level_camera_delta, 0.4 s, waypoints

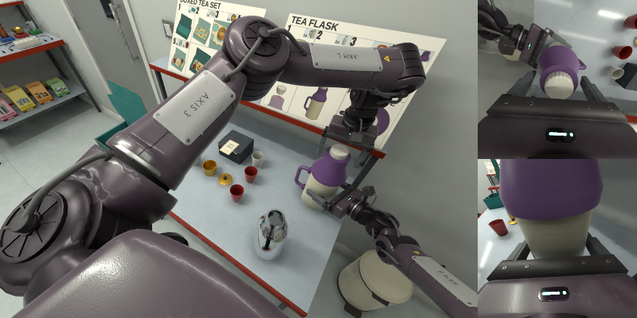R 287 607 418, -56 20 81, 82 0 57, 99. L 292 453 414, 0 100 0, -87 0 49, 96. Base. Head 41 48. Camera 699, 0 75 67, 100 0 0

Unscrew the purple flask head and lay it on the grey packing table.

R500503499499500500490 L500501500500500500460 B500500500
